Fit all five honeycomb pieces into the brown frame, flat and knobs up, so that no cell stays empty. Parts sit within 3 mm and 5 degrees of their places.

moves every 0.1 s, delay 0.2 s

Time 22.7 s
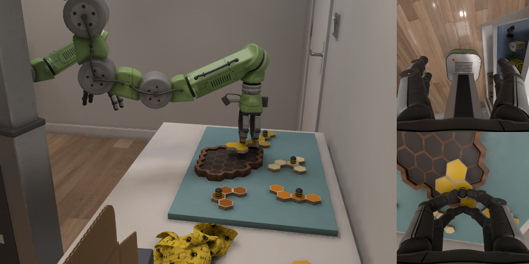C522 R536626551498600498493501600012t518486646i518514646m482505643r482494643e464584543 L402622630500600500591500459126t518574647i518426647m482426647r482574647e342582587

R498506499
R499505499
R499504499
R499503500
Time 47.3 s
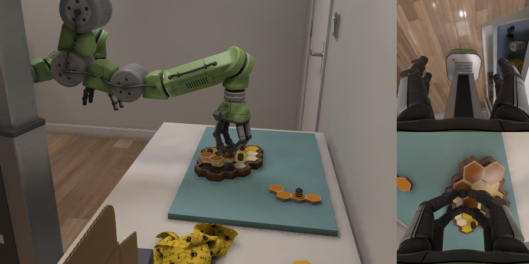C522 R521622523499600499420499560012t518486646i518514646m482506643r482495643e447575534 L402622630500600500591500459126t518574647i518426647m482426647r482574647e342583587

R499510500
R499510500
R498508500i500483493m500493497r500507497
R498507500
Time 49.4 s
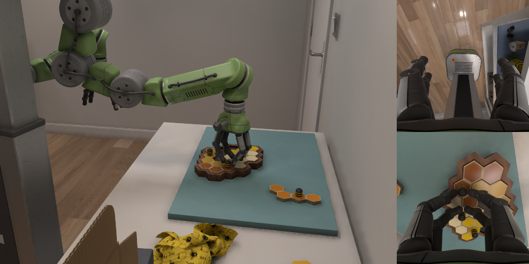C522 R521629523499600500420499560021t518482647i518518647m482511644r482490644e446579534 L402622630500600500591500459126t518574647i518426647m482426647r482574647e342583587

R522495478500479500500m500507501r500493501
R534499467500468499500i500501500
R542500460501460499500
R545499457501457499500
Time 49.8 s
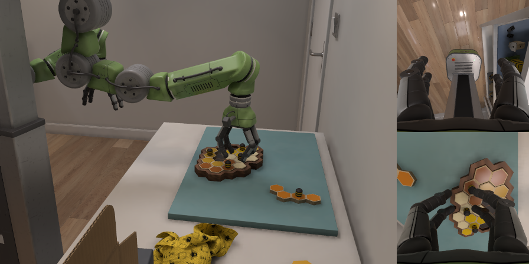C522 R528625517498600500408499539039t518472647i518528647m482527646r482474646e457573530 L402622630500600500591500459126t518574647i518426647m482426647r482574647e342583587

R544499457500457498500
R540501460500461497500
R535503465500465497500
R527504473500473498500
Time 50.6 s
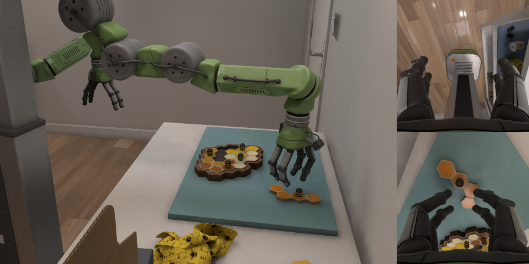C522 R558627489499600501416499445039t518472647i518528647m482528646r482473646e486556514 L402622630500600500591500459126t518574647i518426647m482426647r482574647e342583587

R499501500
hold
R499501500
hold
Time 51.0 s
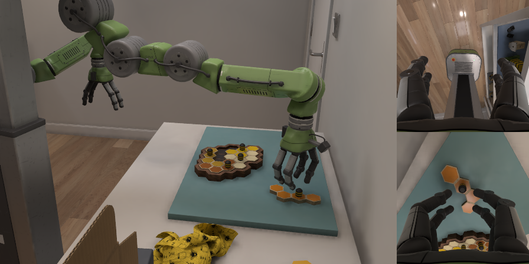C522 R560628487500600501419500442039t518472647i518528647m482528646r482473646e488555513 L402622630500600500591500459126t518574647i518426647m482426647r482574647e342583587

hold
hold
hold
R498505500499500500500t500506500i500495500m500495500r500505500
R499511500t500512500i500489500m500489500r500511500
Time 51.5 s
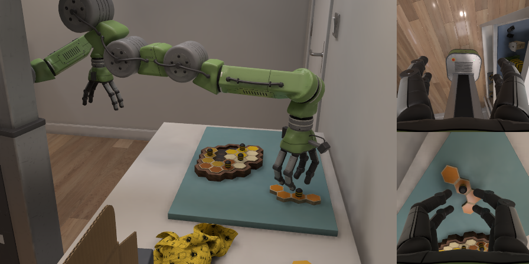C522 R560629487500600501419501442039t518472647i518528647m482528646r482473646e487555513 L402622630500600500591500459126t518574647i518426647m482426647r482574647e342583587

R499512500t500513500i500488500m500488500r500512500
R499509500t500506500i500489500m500489500r500511500
R498504500t500505500i500495500m500495500r500505500e500512500 Le501499500
R498501500t500505498i500495498m500496498r500504498e500511500 Le501498500
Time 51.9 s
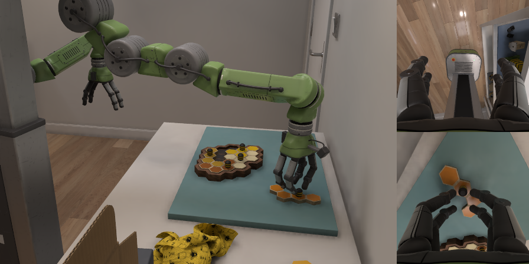C522 R560633488500600500419500442020t518483647i518519647m482519647r482481647e488557513 L402622630500600500591500459126t518574647i518426647m482426647r482574647e342583587

Rt500513494i500485493m500486493r500514493
R499498500t500519491i500476488m500478489r500522489
R499495500t500516492i500477489m500484492r500516492
R498491500t500516493
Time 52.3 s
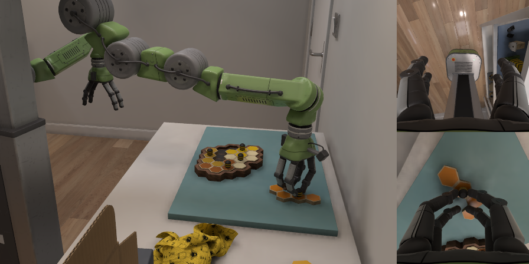C522 R560634488500600500419500442013t518486647i518516646m482510644r482490644e488560513 L402622630500600500591500459126t518574647i518426647m482426647r482574647e342582587

R495485504500503500500t500515493i500478490m500489495r500511495
R490480511500509500500
R480478526500519500500t500514494i500479491m500490496
R471479539501529500500r500510495
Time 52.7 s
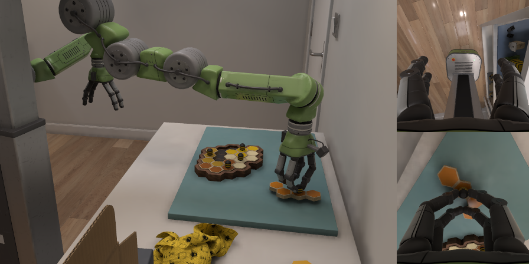C522 R560631488500600500418500443012t518487646i518515646m482506642r482495642e487560514 L402622630500600500591500459126t518574647i518426647m482426647r482574647e342582587

R465485547501535500500
R463491551501538501500
R463497552501539501500t500513495i500481492m500491496r500509496
R464500551501538501500r500508496
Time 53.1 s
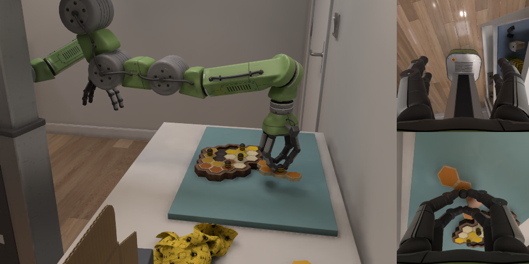C522 R546622506502600500401502486012t518487646i518515646m482506643r482495643e469571526 L402622630500600500591500459126t518574647i518426647m482426647r482574647e342582587

R463500550502538501500m500492496
R463499549502538501500t500512495i500482493m500493497r500507497
R466499546502535501500t500511495i500483493m500494497r500506497
R471499541502531501500i500484494m500495498r500505498
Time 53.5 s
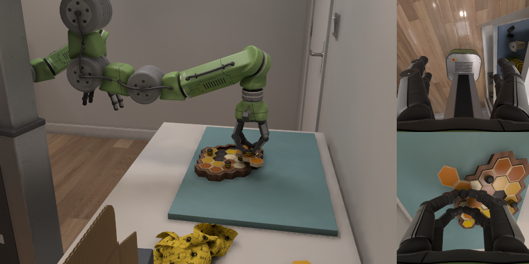C522 R533621526502600500407502536012t518487647i518515646m482506643r482494643e457577534 L402622630500600500591500459126t518574647i518426647m482426647r482574647e342582587

R477500531501524502500t500510496i500485494
R483500522501517502500r500505498e488499505
R490499512501510501500m500495498e492495503
R495499505501505500500e497497501
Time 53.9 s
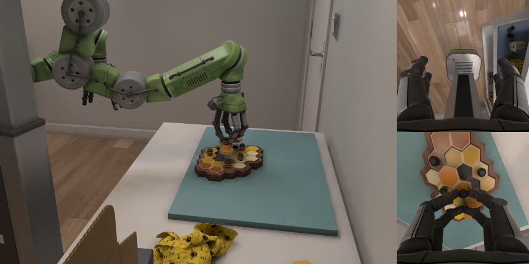C522 R520621543502600500433501574013t518487647i518516646m482506643r482494643e446582539 L402622630500600500591500459126t518574647i518426647m482426647r482574647e342582587

Ri500486494m500496498r500504498e500500500
R499501500t500509496
R499501500i500486495
hold
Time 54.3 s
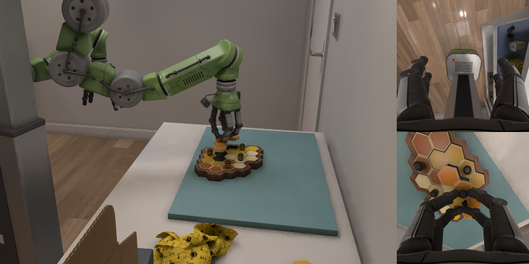C522 R518621547502600501441500580013t518487647i518516646m482506643r482494643e443582540 L402622630500600500591500459126t518574647i518426647m482426647r482574647e342582587

hold
R498500499t500510496i500484494m500495498r500505498
hold
hold
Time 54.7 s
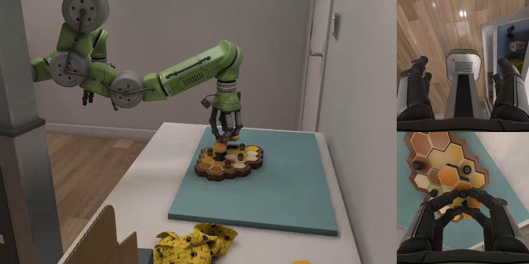C522 R518622547502600501440500580013t518487647i518516646m482506643r482494643e443582540 L402622630500600500591500459126t518574647i518426647m482426647r482574647e342582587

R499503499
R499508499500501500500
R499510499500501499500
R499510499
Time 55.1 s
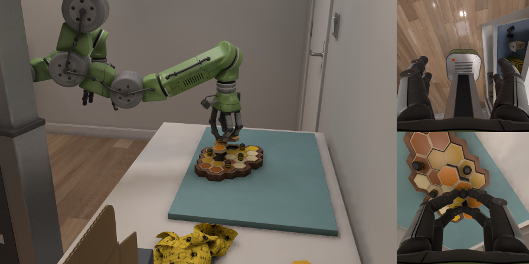C522 R518623547501600501440500580013t518487647i518515646m482506643r482494643e443582540 L402622630500600500591500459126t518574647i518426647m482426647r482574647e342582587

R499509499
R499508499
R498507499
R498506499
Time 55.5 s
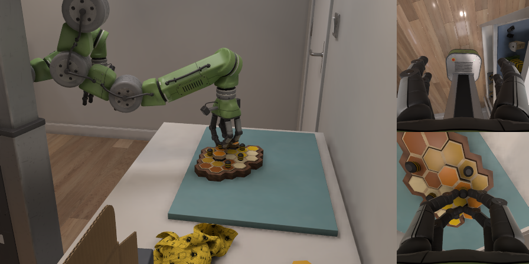C522 R518627547502600501441500581013t518487647i518515646m482506643r482494643e442585540 L402622630500600500591500459126t518574647i518426647m482426647r482574647e342582587

R498504500
R499502500e502507500
R499501499e501505500 Le500503500
hold
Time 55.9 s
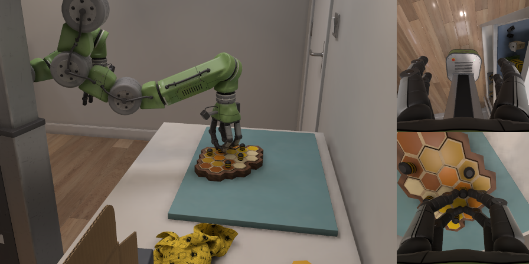C522 R518631547502600501441500581013t518487647i518515646m482506643r482494643e442587540 L402622630500600500591500459126t518574647i518426647m482426647r482574647e342582587

hold
hold
R499499500t500507497i500489496m500497499r500503499
R499500500t500502499i500496499m500499500r500501500
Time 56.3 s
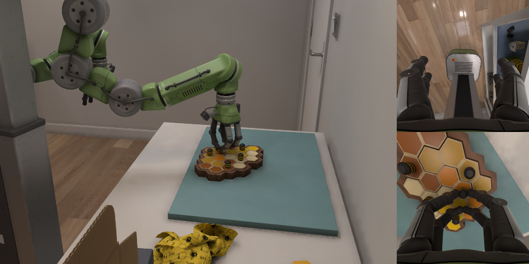C522 R518631547502600501441500581013t518487647i518515646m482506643r482494643e442588540 L402622630500600500591500459126t518574647i518426647m482426647r482574647e342583587

Rt500499500i500501500m500501500r500499500
R498498500t500499500m500501500r500499500
R498495499t500499500i500502500m500502500r500498500
R499490499t500498500i500502500m500503500r500497500
R498482499t500494500i500505500m500507501r500493501
R496474497t500489500i500510500m500515502r500485502
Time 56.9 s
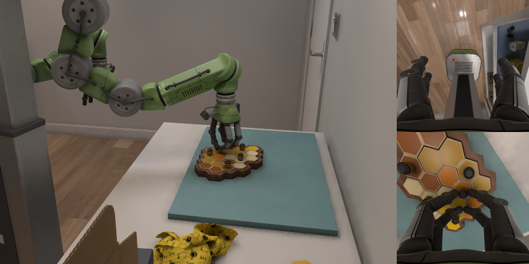C522 R518630547502600501441500581017t518485647i518517647m482508644r482492644e442588540 L402622630500600500591500459126t518574647i518426647m482426647r482574647e342583587

R489467491499500501500t500490500i500510500m500516502r500484502
R483462484i500506500m500512502r500488502
R481466482499500502500m500507501r500493501
R482475484
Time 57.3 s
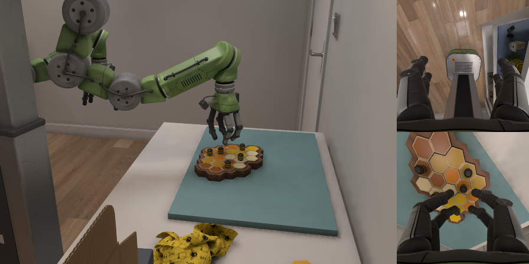C522 R516620545502600501441501581035t518475647i518526647m482521645r482479645e442582539 L402622630500600500591500459126t518574647i518426647m482426647r482574647e342583587

R488487490e494493498
R494496495e498501499
hold
R499500498
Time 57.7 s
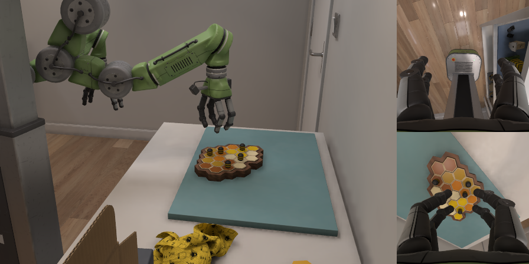C522 R509609538501600500441500581040t518472647i518528647m482527646r482473646e437575538 L402622630500600500591500459126t518574647i518426647m482426647r482574647e342583587

hold
hold
hold
R499499500
